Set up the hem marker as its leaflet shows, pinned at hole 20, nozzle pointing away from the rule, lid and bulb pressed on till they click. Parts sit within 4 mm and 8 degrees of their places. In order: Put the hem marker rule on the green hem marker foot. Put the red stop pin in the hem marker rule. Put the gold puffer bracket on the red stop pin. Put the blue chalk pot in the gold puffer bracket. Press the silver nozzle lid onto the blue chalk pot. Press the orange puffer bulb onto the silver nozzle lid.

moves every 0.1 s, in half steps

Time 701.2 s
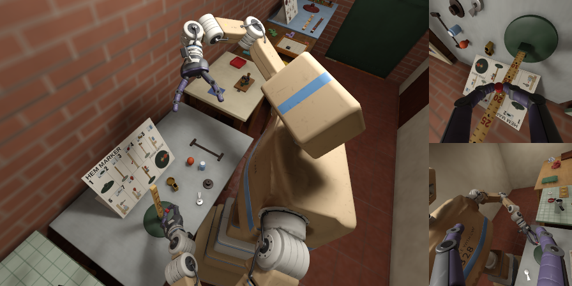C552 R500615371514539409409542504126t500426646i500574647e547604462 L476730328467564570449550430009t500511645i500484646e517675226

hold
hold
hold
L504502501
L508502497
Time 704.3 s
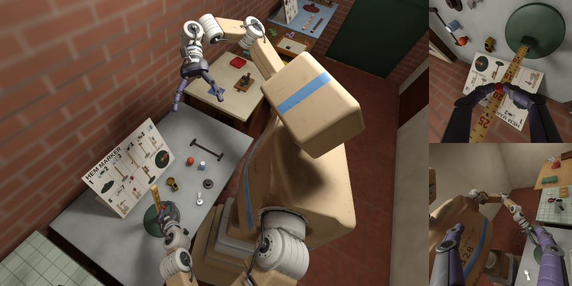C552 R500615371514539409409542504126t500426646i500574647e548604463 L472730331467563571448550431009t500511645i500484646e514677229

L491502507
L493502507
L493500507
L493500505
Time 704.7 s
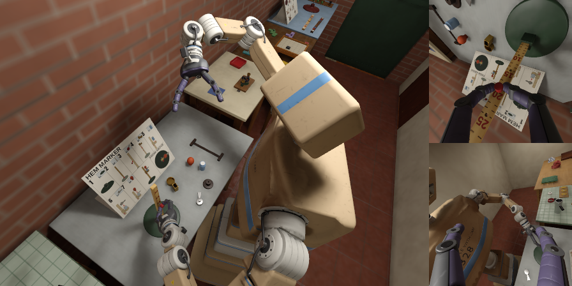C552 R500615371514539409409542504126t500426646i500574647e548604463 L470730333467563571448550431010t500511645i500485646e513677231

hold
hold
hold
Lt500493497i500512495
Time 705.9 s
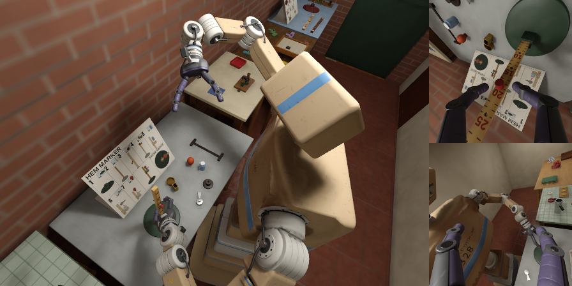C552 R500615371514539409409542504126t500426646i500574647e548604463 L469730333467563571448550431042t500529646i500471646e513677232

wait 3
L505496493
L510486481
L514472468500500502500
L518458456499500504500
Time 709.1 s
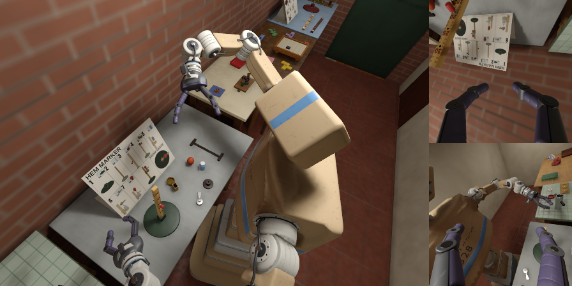C552 R500630371514539409409542504126t500426646i500574647e547617463 L443692300446545572433528432042t500529646i500471646e519660209

R504542501e496542498 L502542500e496548503
R504542501e496542498 L502542500e496548503
R502546500e496544498 L502546500e498550504
R502546500e496544498 L504546501e498550504
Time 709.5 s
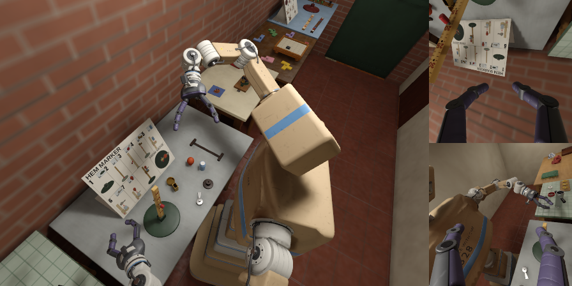C552 R500639371514539409409542504126t500426646i500574647e547626463 L443701300446544572433528432042t500529646i500471646e519670210

R504544501e496544498 L504544501e498548504
R504542501e496542498 L502540500e496546503
R504542501e496542498 L502540500e496548503
R502536500e494540497 L502536500e496548503
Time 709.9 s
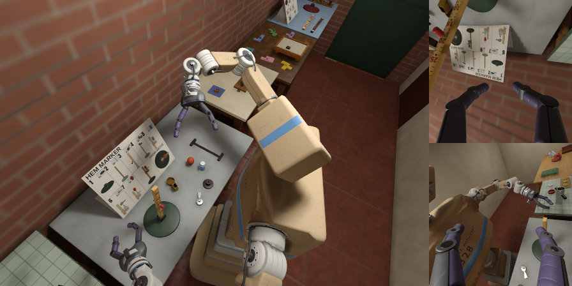C552 R500648371514539409409542504126t500426646i500574647e547636463 L443710300446545572433528432042t500529646i500471646e519680210

R504524501e495530495 L504524501e496538503
Le496520503
hold
L502500498
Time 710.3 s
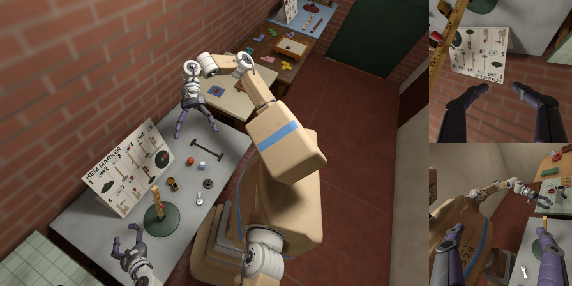C552 R500649371514539409409542504126t500426646i500574647e546640463 L443712300446544572433528432042t500529646i500471646e519685210

R502504500
hold
R500504500500502498500t500507500i500493500
R494510499501506492500t500512500i500488500
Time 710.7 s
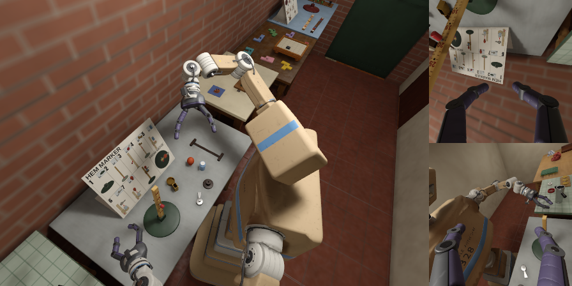C552 R500650371513539409410543505122t500430646i500569647e546640463 L443712300446545572433528432042t500529646i500471646e519684210

R484518500502512486500t500511500i500489500
R472526500503518476500t500509499i500490499
R464534501504524468500t500506500i500489500
R458544501507528463500t500505500i500489500
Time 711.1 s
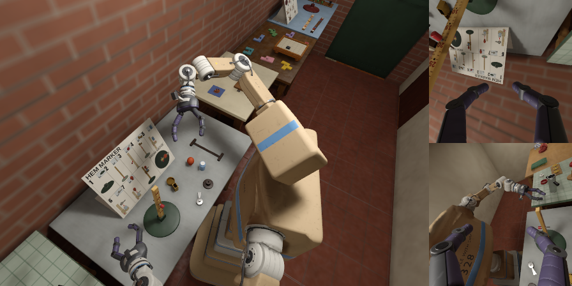C552 R492656371508539408422560519096t500442646i500555647e544642462 L443712300446545571433528432042t500529646i500471646e519685210

R451550502507532459500t500506500i500495500
R451556504508536457500t500507500i500496500
R455558504506536454500t500507500i500497500
R457562507506536454500t500507501i500482499
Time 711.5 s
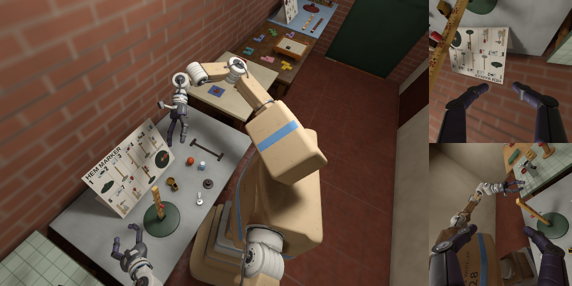C552 R481668372498542409453580538081t500450646i500548647e540646461 L443712300446545571433528432042t500529646i500471646e519684210

R457564509508536457500t500501500i500498500
R460566511507536459500t500500499
R464570512508536457500t500500499
R468572512508536457500
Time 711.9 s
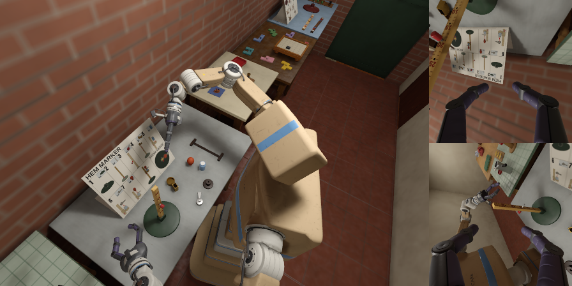C552 R472682374490549414493586550078t500452646i500547647e536650458 L443712300446545571433528432042t500529646i500471646e519684210

R472572513508536457500
R476576515510538457500
R478578517509538459500
R482580518509538459500
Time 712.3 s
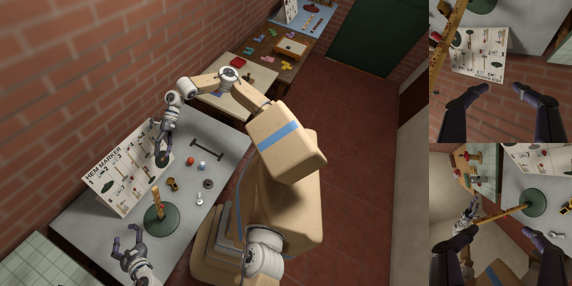C552 R466699378484559420534579551079t500452646i500547647e532655456 L443712300446545571433528432042t500529646i500471646e519684210

R486580518509536459500
R491580521509538459500
R495584522511540459500
R499584522511540461500
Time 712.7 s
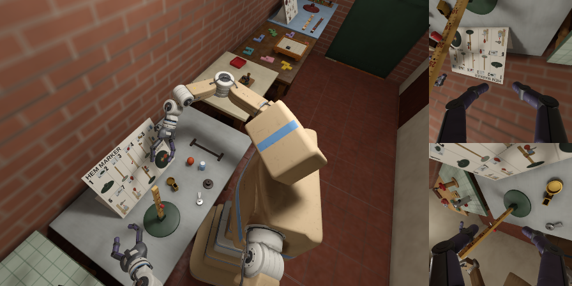C552 R464716382483569430569559541079t500452646i500547647e529660454 L443712300446545571433528432042t500529646i500471646e519684210

R501582522513538461500
R507586525513540461500
R511584526513540463500
R517582528515540464500
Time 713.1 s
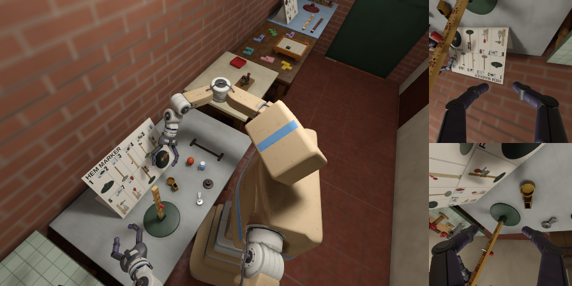C552 R465735388485580441592532521079t500452646i500547647e527666451 L443712300446545571433528432042t500529646i500471646e519684210

R521582527517540464500
R525586525517540464500
R526586521516538468500
R523584511515530476500
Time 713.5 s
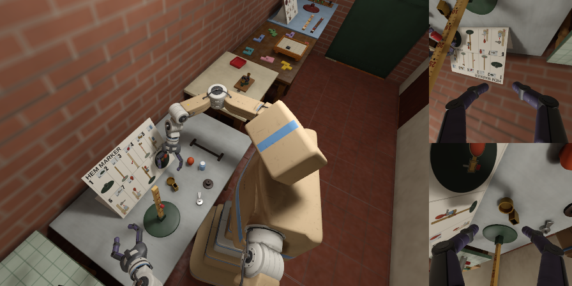C552 R470753393492589454600506495079t500452646i500547647e524673447 L443712300446545571433528432042t500529646i500471646e519684210

R516576498510520483500
R509560491505512491500
R505542491502506496500
R503522494
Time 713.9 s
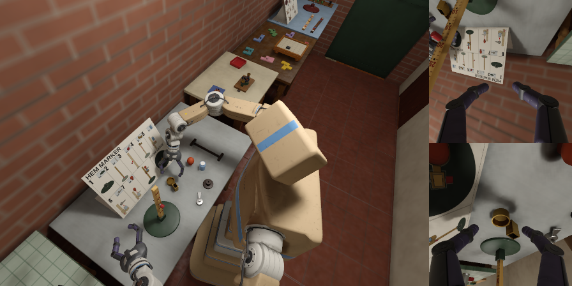C552 R471764392495591458599500488079t500452646i500547647e522680441 L443712300446545572433528432042t500529646i500471646e519684210

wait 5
R504502501
hold
hold
Rt500502500i500499500
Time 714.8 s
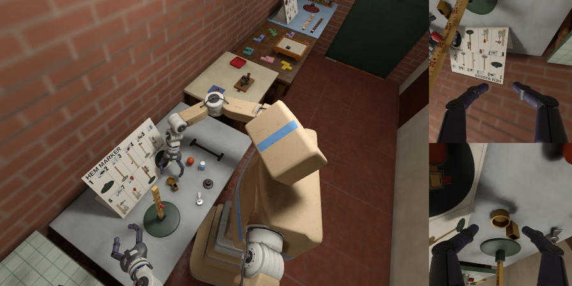C552 R471765392494591458599500488079t500452646i500547647e522680441 L443712300446545572433528432042t500529646i500471646e519684210

R502510496t500506500i500495500
R501520492
R500530486t500505500i500495500
R500536484502500500500t500505500i500495500
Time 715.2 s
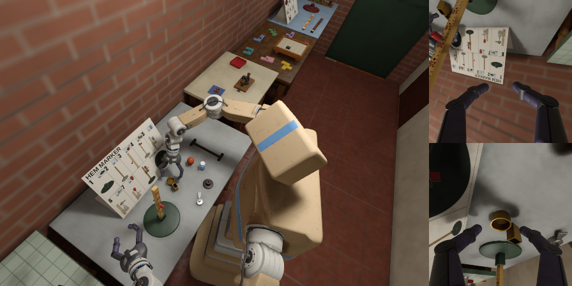C552 R471769389495591458599500488067t500459646i500542647e521682439 L443712300446545572433528432042t500529646i500471646e519684210

R502536484i500495500
R502532488t500505500i500495500
R501524492t500505500i500495500
R501516494t500505500i500495500
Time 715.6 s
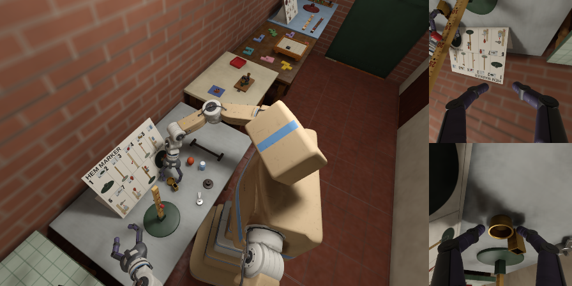C552 R471775387495591459599500488055t500465646i500536647e521686434 L443712300446545572433528432042t500529646i500471646e519684210

R502508496t500504500i500495500
Rt500505500i500495500
Rt500504500i500495500
Rt500504500i500495500
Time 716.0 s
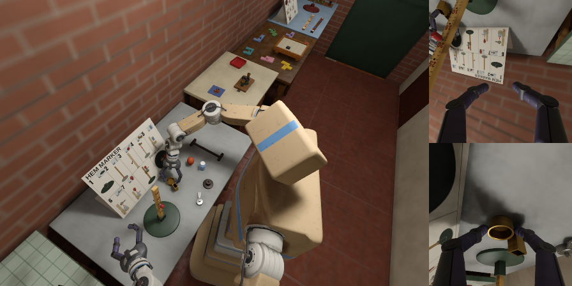C552 R471776387494591459599501488044t500470646i500531647e520687434 L443712300446545572433528432042t500529646i500471646e519684210

Rt500504500i500494499
Rt500500501i500499499
Rt500509498i500485496
Rt500519493i500471490
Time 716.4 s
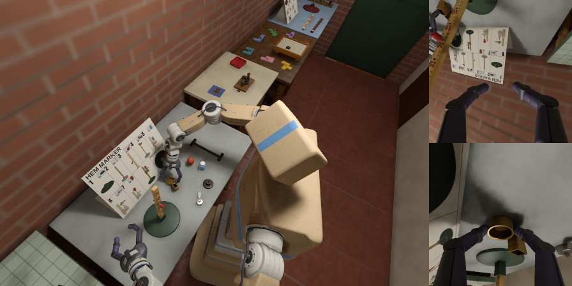C552 R471776387494591459599501488040t500472646i500528646e520687434 L443712300446545572433528432042t500529646i500471646e519684210

Rt500527489i500462484
Rt500525490
Rt500525490i500462483e502512496
Re505520495
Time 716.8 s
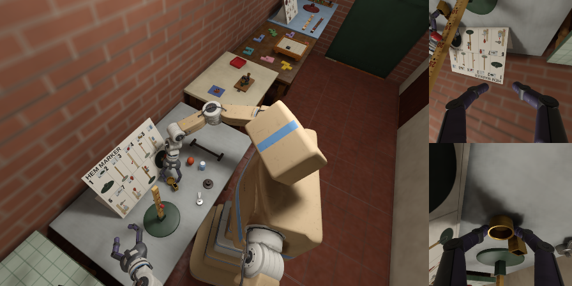C552 R470776387494591459599501488037t500474645i500528646e521688434 L443712300446545572433528432042t500529646i500471646e519685210

R504498501
R502482500e502500500
R502460500500502500500
R504438499500508500500
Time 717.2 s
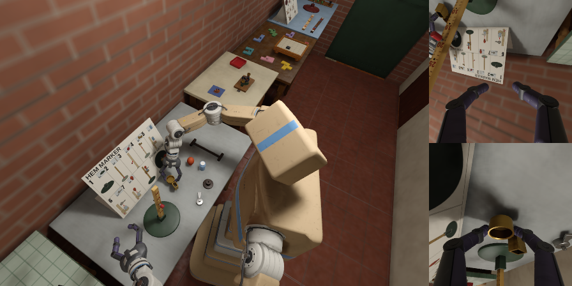C552 R470770386494591459599501486037t500474645i500528646e522689435 L443712300446545572433528432042t500529646i500471646e519684210

R504416499500514500500
R505398495498522500500
R503384490498528500500
R504376486498534500500e501426526
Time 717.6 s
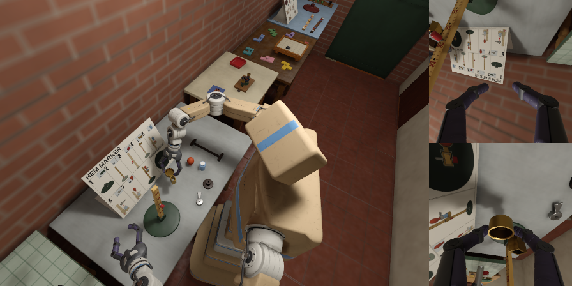C552 R470747385486591461595501469037t500474645i500528646e523681443 L443712300446544572433528432042t500529646i500471646e520684210

R506378487498536500500e499406520
R506376487498538500500e501396508 Le496504503
R506380485498538498500e502394496
R506378485498540498500e506390485
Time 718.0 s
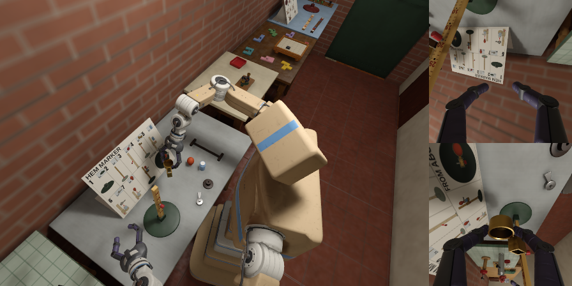C552 R471720382475591466582501443037t500474645i500528646e524660446 L443712300446544572433528432042t500529646i500471646e519685210

R504376484498542500500e513386477
R504380482498540500500e518388466
R505380478498540500500e524388453
R506380469498542500500e532386438
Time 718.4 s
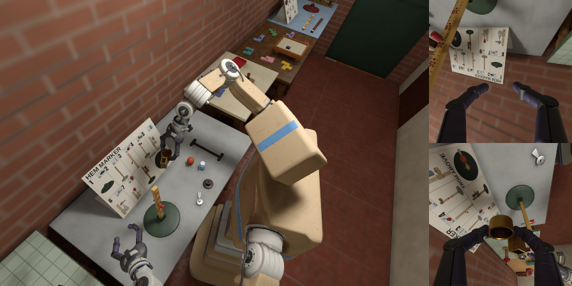C552 R471694378466590474562501421037t500474645i500528646e528636440 L443712300446544572433528432042t500529646i500471646e519685210

R507386459500540500500e536392420
R508398438500538500500e531410399
R508416418498538500500e529428381
R509456398498536502500e517458369
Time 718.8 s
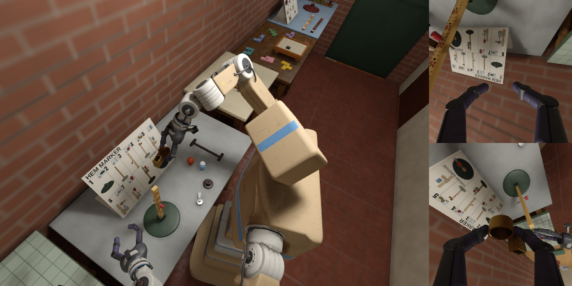C552 R472674363460590485537500407037t500474645i500528646e535616419 L443712300446544572433528432042t500529646i500471646e519685210

R510492390500534502500e509484364
R507526410500528502500e504502392
R506546440500522502500e501510430
R505550474498512502500e498510467
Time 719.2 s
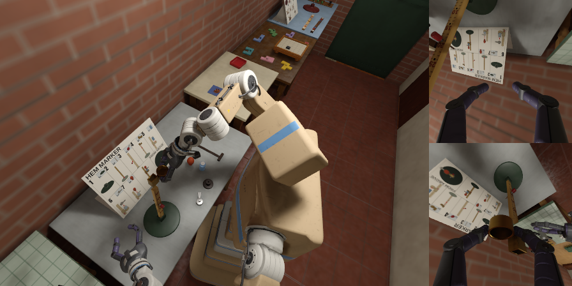C552 R473680346457590494518501402037t500474645i500528646e536615396 L443712300446544572433528432042t500529646i500471646e519685210

R503544494e497506492
R504526502498500500500e498502500
hold
hold
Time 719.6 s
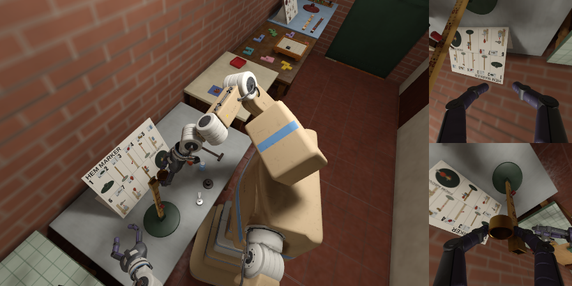C552 R473684346457590493517501401037t500474645i500528646e536616395 L443712300446544572433528432042t500529646i500471646e519685210

hold
hold
hold
R503502504
hold
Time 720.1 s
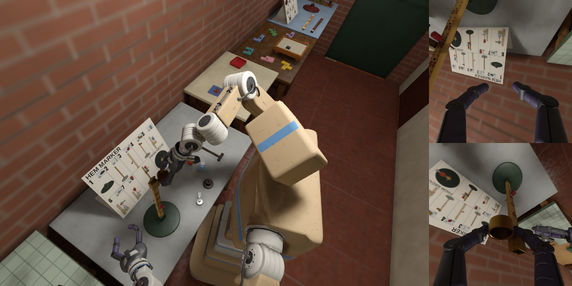C552 R473684346457590493517501401037t500474645i500528646e536616396 L443712300446544572433528432042t500529646i500471646e519685210

hold
hold
R504504502
R502508502500500502500
R501510504498500504500
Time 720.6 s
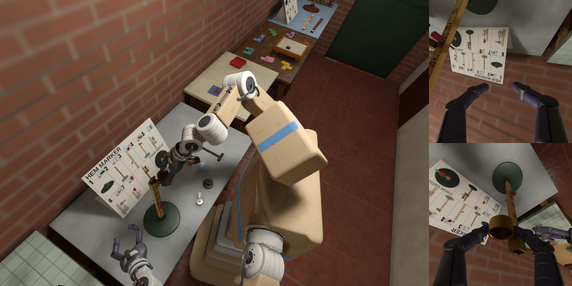C552 R473685346457590493517500401037t500474645i500528646e536616396 L443712300446544572433528432042t500529646i500471646e519685210

R501510504498498504500
R504510502499498504500
R502510502499498504500
R502510502
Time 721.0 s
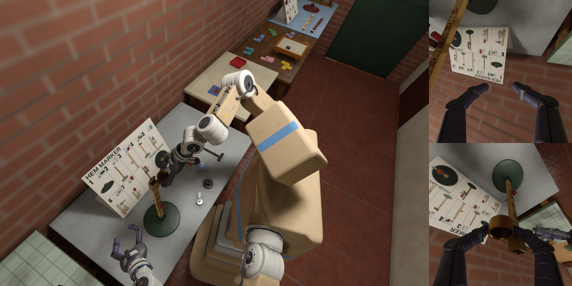C552 R473687346455589492518500402037t500474645i500528646e535617398 L443712300446544572433528432042t500529646i500471646e519685210

R502510502
R504512501
R504512501
R504512502
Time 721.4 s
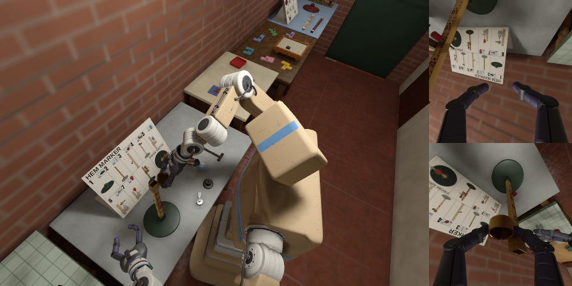C552 R473689346455589492518500402037t500474645i500528646e534618398 L443712300446544572433528432042t500529646i500471646e519685210

R504512502
R504508502
hold
hold
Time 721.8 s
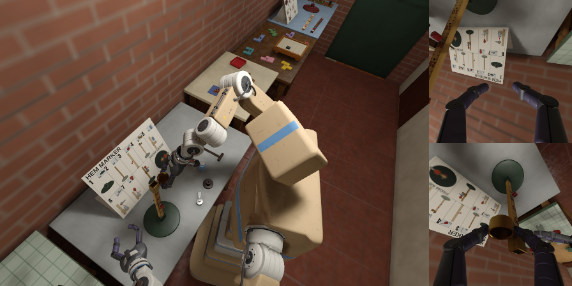C552 R473691346455589491519500402037t500474645i500528646e533618398 L443712300446544572433528432042t500529646i500471646e519685210

hold
R504518502
R504538502498500500500
R502554502
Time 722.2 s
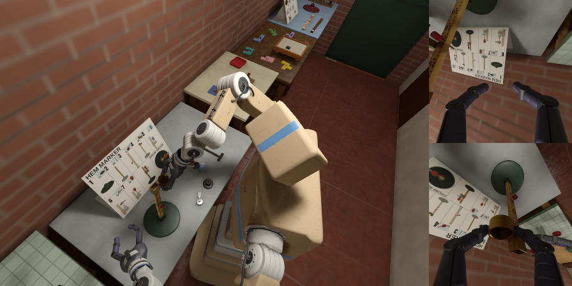C552 R473696346455589491518499402037t500474645i500528646e531620399 L443712300446545572433528432042t500529646i500471646e519685210

R502564502498500502500e467540508
R504578501496500501500
R504586501
R504580501496500499500
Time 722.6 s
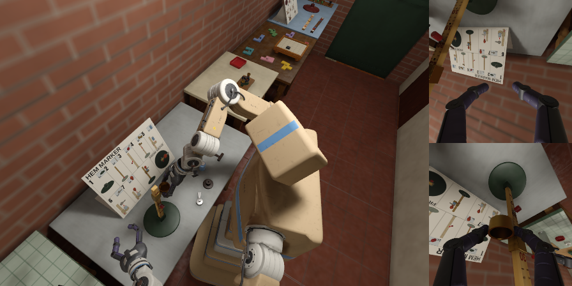C552 R473713346455588489518497402037t500474645i500528646e524630400 L443712300446545572433528432042t500529646i500471646e519685210

R504570501
R504556502
R504544502
R502530500498500500500
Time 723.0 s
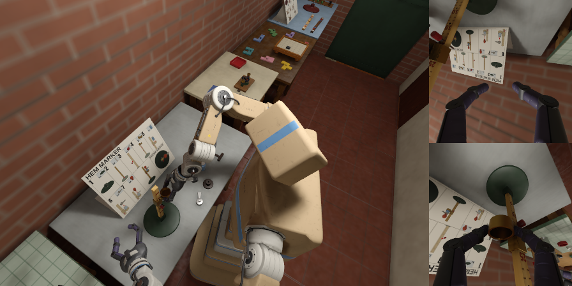C552 R473724346455589488518496402037t500474645i500528646e520638400 L443712300446545572433528432042t500529646i500471646e519685210

R502518500
hold
R504502502
hold
hold
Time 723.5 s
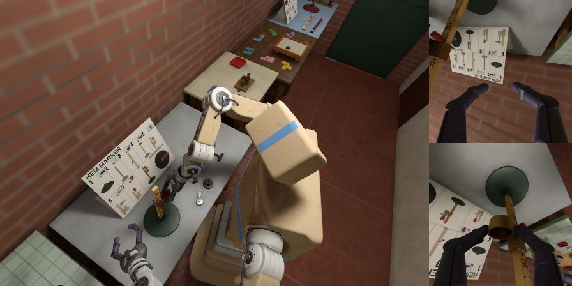C552 R473726346455589488518496402037t500474645i500528646e519639400 L443712300446544572433528432042t500529646i500471646e519685210

Rt500519494i500471490
Rt500507498i500489498
Rt500499500i500501500
Rt500497500i500503500
Rt500496500i500504500
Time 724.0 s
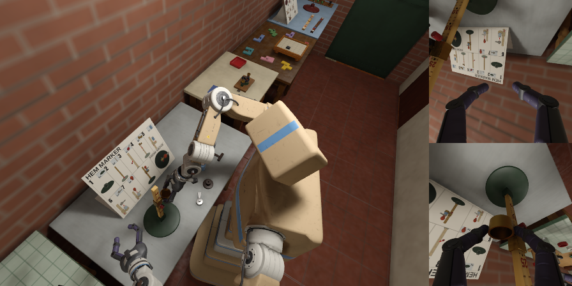C552 R473725346455589488518496402042t500471645i500530647e519639400 L443712300446544572433528432042t500529646i500471646e519685210

Rt500484500i500515500
Ri500513500
Ri500509500
Rt500497501
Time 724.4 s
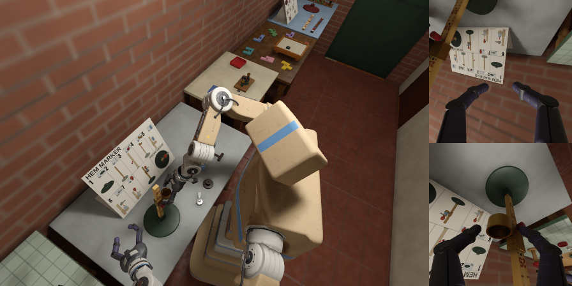C552 R473725346455589488518496402070t500456645i500543647e519639400 L443712300446544572433528432042t500529646i500471646e519685210

hold
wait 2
R504498502
R512484503
R522468505e513468506
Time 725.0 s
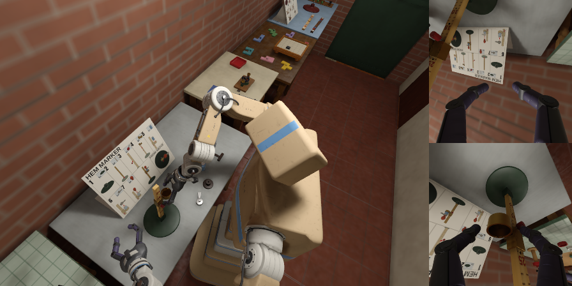C552 R474724346455589488518496402071t500456647i500543647e520638401 L443712300446544572433528432042t500529646i500471646e519685210

R536450503496502498500e520456517
R549442494489502493500
R562460474474502481500
R568486454461502471500
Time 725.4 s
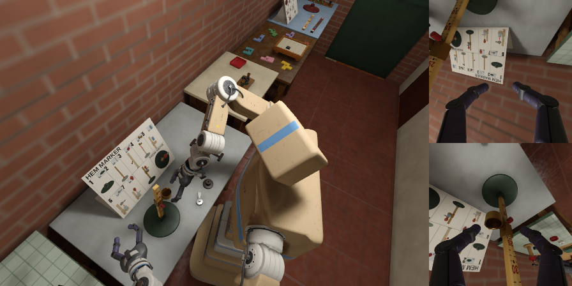C552 R483714344460590480517486402071t500456647i500543647e523631407 L443712300446544572433528432042t500529646i500471646e519685210

R563502446454504466500
R553506446452508466500
R546502451452510466500
R541496459452512466500e487560557
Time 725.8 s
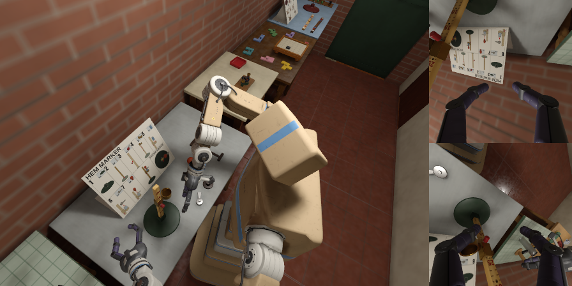C552 R495714332480585452504451413071t500456647i500543647e518642418 L443712300446545572433528432042t500529646i500471646e519685210

R532488468454514466500
R523484477454516466500
R514482488456518466500
R509482495456520466500
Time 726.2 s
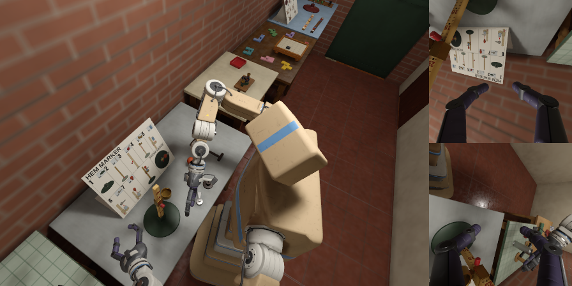C552 R500710325492568427478428434071t500456647i500543647e517656430 L443712300446544572433528432042t500529646i500471646e519685210

R499482506458522468500
R492484515460526469500
R486490529462528467500
R481496536462530467500e539568561
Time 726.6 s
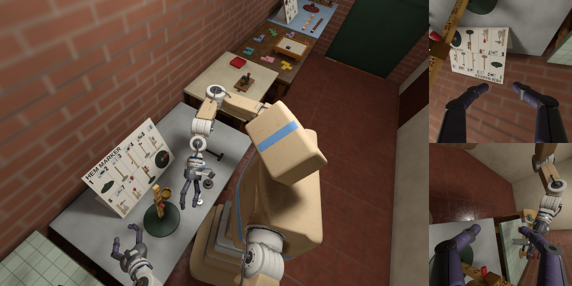C552 R498705328491546412450421464071t500456647i500543647e522672443 L443712300446544572433528432042t500529646i500471646e519685210

R480504548464530467500
R477512558466532467500
R477522570470536468500
R478532578472538468500
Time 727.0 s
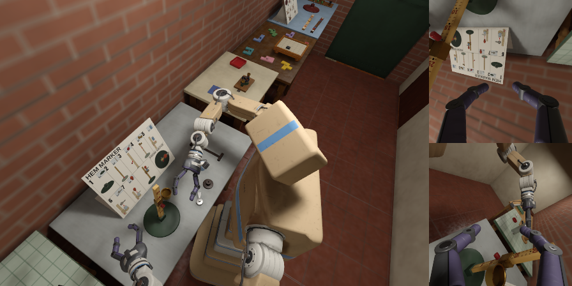C552 R493707340477528407427432498071t500456647i500543647e533686456 L443712300446545572433528432042t500529646i500471646e519685210

R483544589474540466500
R488552595478540467500
R496560598482538467500e585524547
R504564599484538468500e583510543
